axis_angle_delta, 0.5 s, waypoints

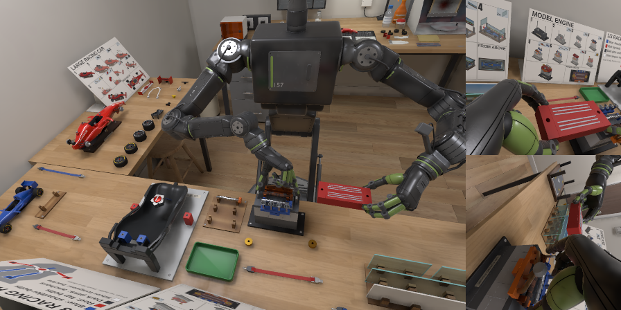R 445 -13 130, 55 2 -83, 1 100 3, 71, tips 15 -12 123, 16 105 124, 6 43 74, -10 40 66, -22 39 60. L 473 221 174, -4 -81 -59, -100 5 1, 50, tips 14 -14 124, 24 -79 125, 6 -79 125, -10 -42 56, -22 -41 51. Base. Camera 950 29 751, -70 -23 -68, -22 97 -10

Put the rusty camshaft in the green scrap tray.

right position: 0.0 0.0 -0.8; rotation: 0.27 -0.90 0.33 0.1; gripper: 7.0; thumb: 0.0 0.2 0.1; index: -0.1 -0.2 0.1; middle: 0.0 0.0 0.0; ring: 0.0 0.0 0.0; little: 0.0 0.0 0.0
left position: 0.0 0.0 0.0; gripper: 3.5; thumb: 0.4 -3.6 -1.0; index: -0.2 2.0 -0.4; middle: -0.1 1.9 -0.5; ring: 0.0 0.0 0.0; little: 0.0 0.0 0.0
base: 0.0 0.0 0.0
